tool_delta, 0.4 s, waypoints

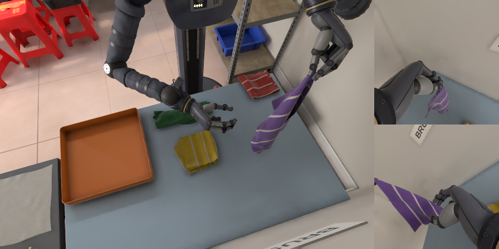R 127 642 357, 99 7 10, 10 0 -99, 34, tips 15 23 124, 24 71 125, 7 71 125, -10 40 66, -22 39 60. L 296 422 347, -30 80 -52, -89 -3 46, 0, tips 16 -42 126, 25 -50 126, 7 -47 126, -10 -43 56, -22 -42 51. Base. Camera 847, -3 89 45, 100 3 0

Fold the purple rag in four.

R488494491495498500499t500500500i500500500m500500500r500500500l501500499 L501502500501500484500t500481494i496510496m498508496r500500500l500500500 B500500500
